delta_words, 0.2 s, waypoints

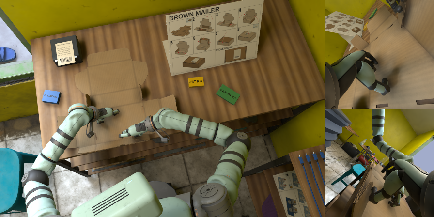R -128 1237 283, -49 87 -11, -84 -50 -20, 32, tips 13 8 92, 13 70 92, 6 37 62. L -221 1295 380, -1 100 0, -85 -1 -52, 31, tips 13 -9 91, 13 -70 91, 5 -37 62. Base. Camera 1296, 1 95 31, 100 -2 0

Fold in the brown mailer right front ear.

R down 1 away 1 tipaway 0 close 1t500500499i500500500m500500500 L down 12 tipnear 1 tipleft 1 open 9t499501501i500488504m500500500 B500500500
